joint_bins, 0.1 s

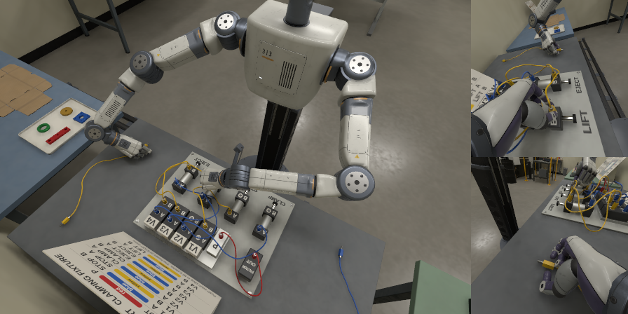R joints 58 49 -89 37 127 -96 -100, 425 -452 -11, -50 1 -87, 3 100 0, 17, tips 17 25 106, 17 69 108, 6 43 74, -10 40 66, -22 39 60. L joints 63 25 -88 95 85 -45 0, 436 -72 70, -31 -13 -94, -37 93 -1, 0, tips 15 -35 124, 17 -57 126, 6 -44 69, -10 -40 61, -21 -40 55. Torso joints 764. Base. Camera 814 211 897, -51 -26 -82, -50 87 3

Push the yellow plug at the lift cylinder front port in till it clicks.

128 128 128 128 128 128 128 44 128 128 128 128 128 128 128 128 128 128 128 128 128 128 128 127 128 128 127 128 129 127 0 128 128 128 128 128 128 128 128 128 128 128 128 128 128 128 128 128 128 128
